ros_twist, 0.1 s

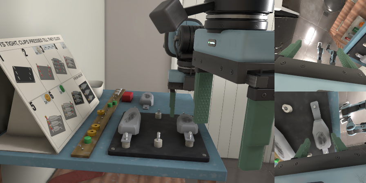R 394 -166 69, 0 0 -100, -97 24 0, 65. L 492 208 182, 0 0 -100, 0 -100 0, 110. Base. Camera 640 464 303, -16 -95 -25, -99 15 3

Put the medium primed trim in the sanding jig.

right_twist: {linear: {x: 0.032, y: -0.214, z: 0.020}, angular: {x: 0.00, y: 0.00, z: 0.00}}
right_gripper: {position: 0.065}
left_twist: {linear: {x: 0.000, y: 0.000, z: 0.000}, angular: {x: 0.00, y: 0.00, z: 0.00}}
left_gripper: {position: 0.110}
cmd_vel: {linear: {x: 0.000, y: 0.000}, angular: {z: 0.00}}
